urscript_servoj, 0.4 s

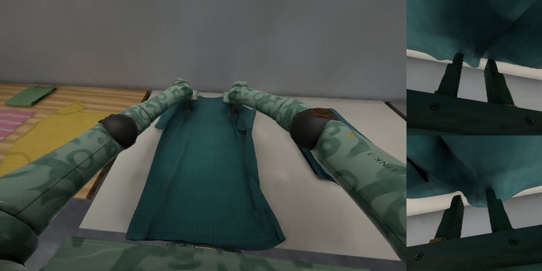R joints 86 2 -98 34 64 -48 66, 777 -99 27, 70 -1 -72, 0 100 -2, 30. L joints 75 5 -62 38 42 -55 54, 781 136 27, 70 1 -71, 0 100 2, 30. Torso joints 279. Base. Camera 166 6 488, 62 5 -78, 8 -100 0
servoj([1.4966, 0.0375, -1.7033, 0.6007, 1.1204, -0.8354, 1.1606]) # right
rq_move(185) # right
servoj([1.3055, 0.0933, -1.0772, 0.6615, 0.7352, -0.9644, 0.9456]) # left
rq_move(186) # left
set_torso([0.279])
set_base([0.000, 0.000, 0.0000])

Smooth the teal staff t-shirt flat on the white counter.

servoj([1.5623, 0.1320, -1.6523, 0.8089, 1.2405, -1.0501, 1.2075]) # right
rq_move(167) # right
servoj([1.3155, 0.1511, -1.0111, 0.8450, 0.8673, -1.2404, 0.9919]) # left
rq_move(167) # left
set_base([0.000, 0.000, 0.0001])
